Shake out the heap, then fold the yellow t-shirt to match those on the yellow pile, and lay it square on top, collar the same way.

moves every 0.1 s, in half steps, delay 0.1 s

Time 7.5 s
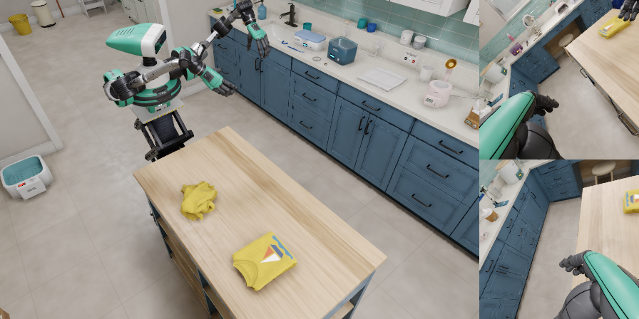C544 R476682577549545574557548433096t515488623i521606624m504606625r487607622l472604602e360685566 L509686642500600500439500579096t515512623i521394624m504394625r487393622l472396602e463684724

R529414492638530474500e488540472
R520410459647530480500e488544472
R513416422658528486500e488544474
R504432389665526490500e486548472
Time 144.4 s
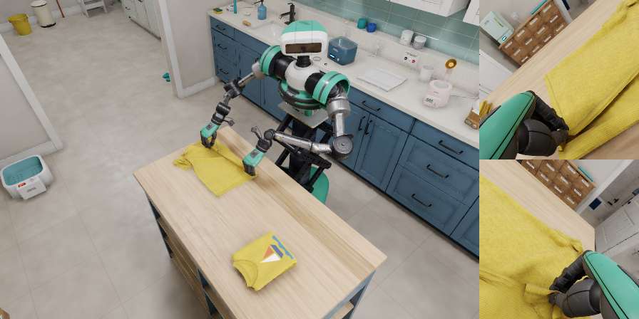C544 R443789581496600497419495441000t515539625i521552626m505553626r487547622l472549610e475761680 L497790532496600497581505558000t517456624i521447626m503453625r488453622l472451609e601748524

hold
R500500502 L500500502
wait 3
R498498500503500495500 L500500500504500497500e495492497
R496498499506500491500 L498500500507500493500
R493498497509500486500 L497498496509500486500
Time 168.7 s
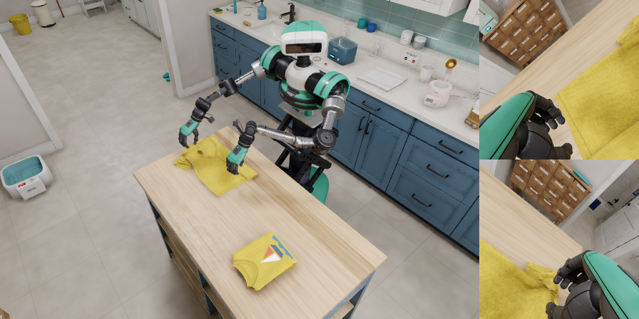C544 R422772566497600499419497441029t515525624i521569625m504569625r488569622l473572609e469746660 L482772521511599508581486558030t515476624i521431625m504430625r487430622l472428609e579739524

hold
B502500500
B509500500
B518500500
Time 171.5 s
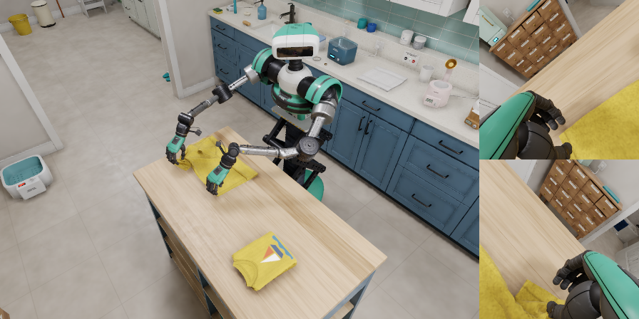C544 R406788552500600500438500421025t514527624i521567625m504568625r488568622l472570609e461747646 L456788504500600501581499558028t515475624i521432626m504432625r487431622l472429609e562744521

R500534500 L498532500
R500522500 L500522500
R502512500
L500504500
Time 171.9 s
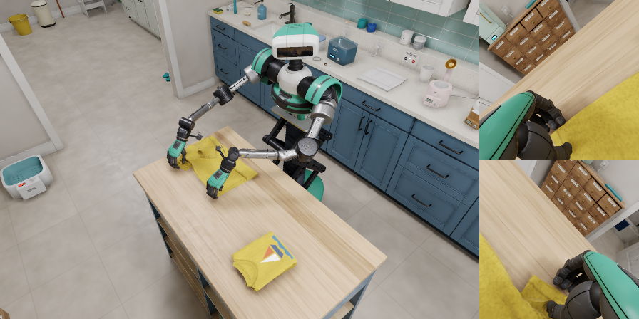C544 R406794552500600500438500421025t514527624i521567625m504568625r488568622l472570609e462750645 L456795504501600500581499559028t515475624i521432626m504432625r487431622l472429609e561747522

Rt501499500
L500500500
hold
hold
R500500500t501499501
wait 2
Rt501499500 L502500500
hold
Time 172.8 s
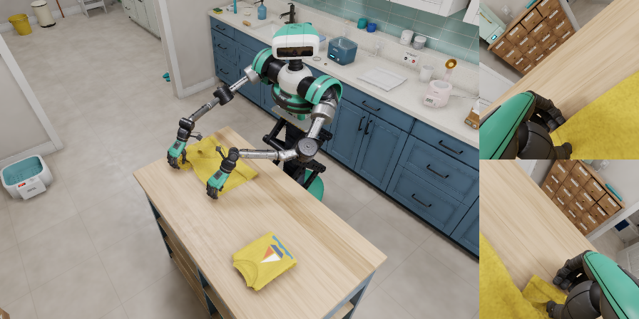C544 R406794552500600500438500421025t515527625i521567625m504568625r488568622l472570609e462750645 L456795504500600500581500559028t515475624i521432626m504432625r487431622l472429609e561747522

Rt502498500
L500498500
R500502500t501503500i500496500m500497500r500495500l500496500 L500500500498500502500t500496500i500504500m500504500r500504500l500504500
R500506500495500505500t500505500i500495500m500496500r500494500l500495500 L500502500495500507500t500495500i500506500m500505500r500505500l500505500
R502508502491500508500i500495500m500496500r500494500l500495500 L502506500492500510500m500506500r500505500l500505500e519504492
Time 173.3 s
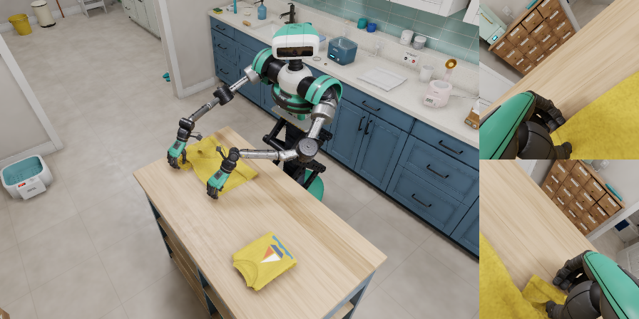C544 R406794552500600500438500421023t516527624i521565625m504566625r488565622l472568609e462750645 L456795504499600499581501559024t515473624i521434626m504434626r487433622l472431609e562747522

R500508502491500506500t500505500i500495500m500496500r500494500l500495500 L502504502494500509500t500496500i500506500m500506500r500505500l500505500
R498510502495500503500t500505500i500495500m500496500r500494500l500495500 L500506500495500507500t500496500i500506500m500506500r500505500l500505500
Rt500505500i500494500m500496500r500494500l500495500 Lt500496500i500506500m500506500r500505500l500506500
Rt500505500i500494500m500496500r500494500l500495500 Lt500496500i500506500m500506500r500506500l500506500
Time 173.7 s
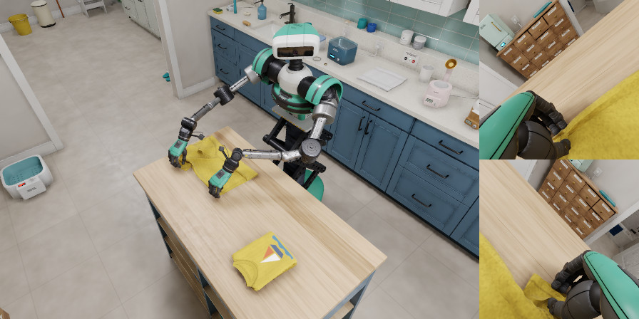C544 R406794552496600494439493421012t515532624i521559626m504561625r488557622l472561609e462752649 L456795504493600495581509558012t514468624i521441626m504442626r487440622l472438609e565748521

Rt500505500i500494500m500496500r500494500l500495500 Lt501495500i500506500m500506500r500506500l500506500
Rt500505500i500494499m500495500r500494499l500495500 Lt501495500i500507499m500506499r500506500l501506500
Rt500506500i500493499m500495500r500494499l500495500 Lt500495500i500507499m500506500r500506500l501506500
Rt500506500i500494499m500495500l500494500 Lt500495500i500506499m500506500r500506500l500506500
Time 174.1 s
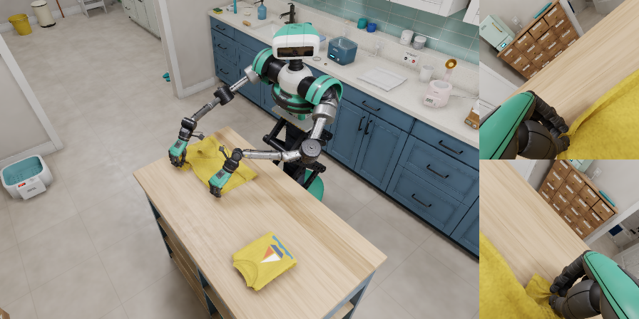C544 R406794552496600494439493421001t515537625i521552626m504555625r488550622l472555609e462753649 L456795504493600495581509558001t515464625i521448626m504449626r487447622l472446609e565748521

Rt500501500m500495500 Lr500505500
Rm500495500 Lt502483495i499509497m501506497
Ri500498500m500494500 Lt504464483i497518491m502511493
Rt502518494i499492497m501497498 Lt508450469i496527485m502516490
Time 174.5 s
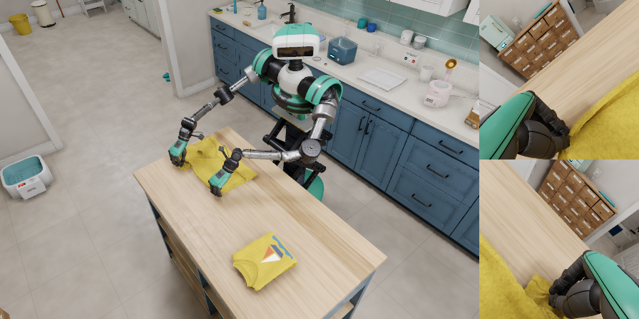C544 R406794552496600494439493421000t514536625i521549625m504551626r488547621l472550609e462752649 L456795504493600495581509558000t514464625i522451625m504451627r487453622l472451609e565748521

Rt504536484i498482492m501493495 Lt508450468
Rt508550469i497473485m501488491 Li495527484
Rt508550467i497472484 Li496527484
Lt509451468
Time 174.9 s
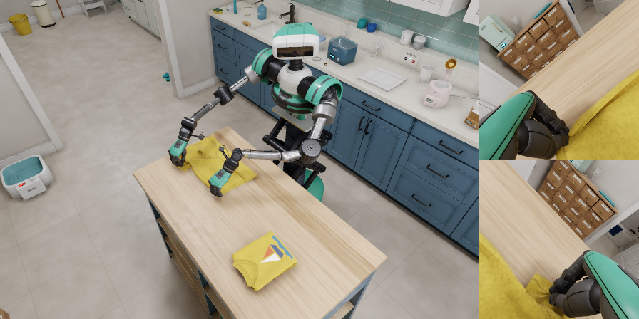C544 R406794552496600494439493421000t515539625i521550626m506551625r488547621l472549609e462753649 L456795504493600495581509558000t514462625i522452625m504450627r487453622l472451609e565748521

Rt508549468
hold
Rm498486492
hold
R498504498 L500502498
R497498496 L500498498
R494490493 L499492496
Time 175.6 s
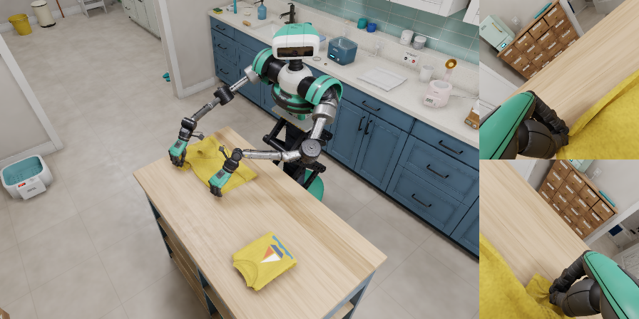C544 R406794552496600494439493421000t515543624i521548625m506552625r488547621l472549609e462753649 L456795504493600495581509558000t514461625i521451625m504450627r487453622l472451609e565748521

R492482489t508543470 L497486496
R491480487498500502500 L499486496
R492486489496500503500 L500490498
R489492488495500503500 L500494498
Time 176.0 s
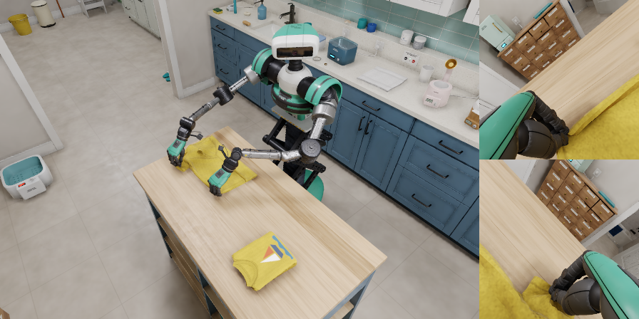C544 R405791550496600494439493421000t515545623i521549625m505552625r488547621l472549609e462751647 L456793503493600495581508559000t514461625i521451625m504450627r487453622l472451609e565748520

R487494486495500505500 L498496498
R486494482495500505500 L498498498
R486496482 L498498498
R489496484496500503500
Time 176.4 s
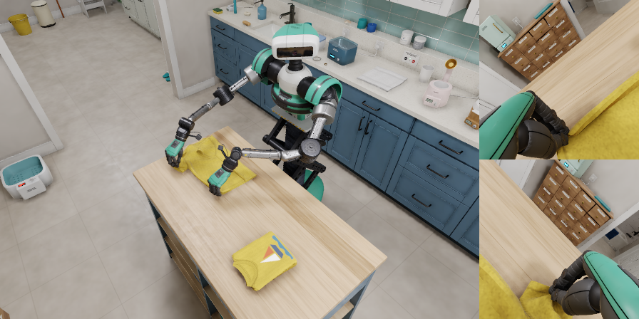C544 R402790547493599491439489422000t515545623i521549625m505552626r488547621l472549609e462750644 L456792503493600495581508559000t514461625i521451625m504450627r487453622l472451609e565747520

R491498487496500503500
L500500500
hold
hold
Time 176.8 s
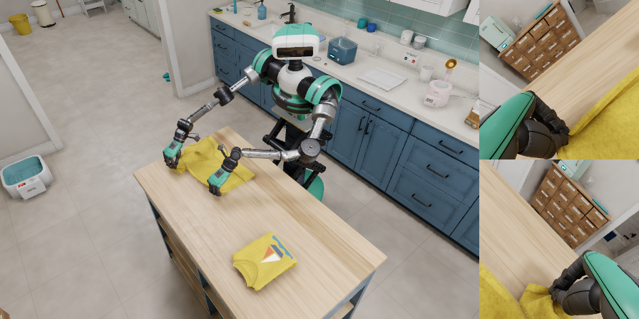C544 R400790544492599489439486422000t515545623i521549625m505552626r488547621l472549609e463748641 L455792503493600495581508558000t514461625i521451625m504450627r487453622l472451609e564747520

hold
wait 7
R502496500498502500500
R502494502496502503500 L502498500
R505490505497502505500 L502496502498500502500
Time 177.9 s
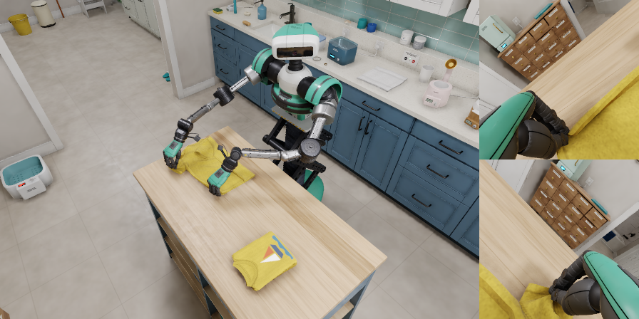C544 R401789544491599488438485423000t515545623i521549625m505552626r488547621l472549609e463749641 L455792503493600495581508558000t514461625i521451625m504450627r487453622l472451609e564747520

R507486507495502505500 L503494504
R510484510493502506500 L505492505498500502500
R513480512491502506500e493510536 L507490505498500502500
R517476515491504508500 L509490504496500503500
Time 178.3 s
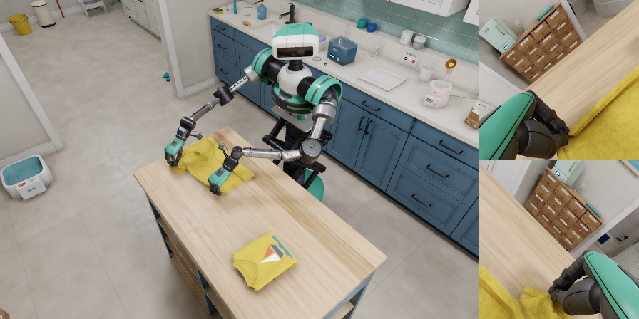C544 R402787546487598484438480424000t515545623i521549625m505552626r488547621l472549609e462751646 L456791503492599494581510558000t514461625i521451625m504450627r487453622l472451609e565747520

R522474518490504510500 L509488506497500505500
R527474521488504511500 L512488508497500505500
R529470523486504511500 L514486509497500505500
R532470524484502511500 L515486511495500505500
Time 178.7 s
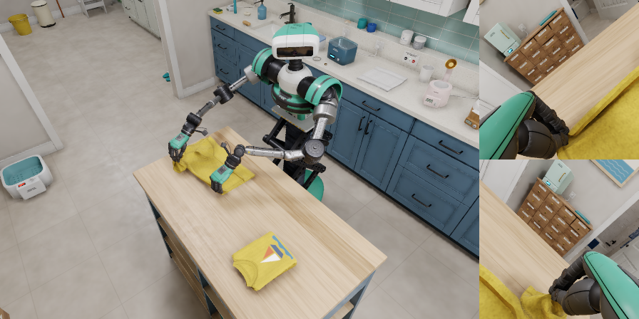C544 R406781549480595477438469428000t515545623i521549625m505552626r488547621l472549609e461754655 L458788504488599492580514558000t514461625i521451625m504450627r487453622l472451609e568747519

R532474526484502513500 L517488511495500507500
R534480528486504513500 L517490511497500507500
R537484529486504513500 L517492511497500505500i496527484
R539486529486504513500 L517494511495500505500
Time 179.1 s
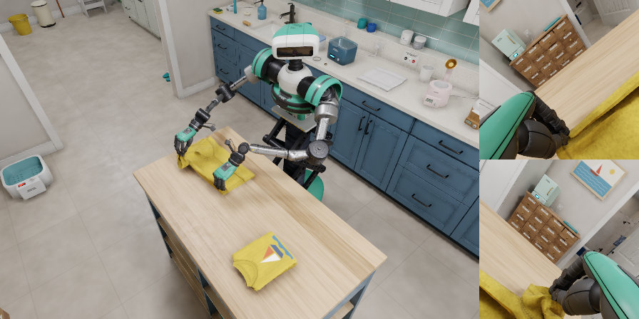C544 R412776554470590468439456434000t514545623i521549625m505552626r488547621l472549609e463759666 L461786507484598489580519557000t513461625i521452625m504450627r487453622l472451609e573748518

R539488531486506513500 L515494511495500505500
R541492530486506513500e522522547 L515496511497500507500
R543498530486504513500 L517498513497500507500
R541502530487504515500 L519502512495500507500
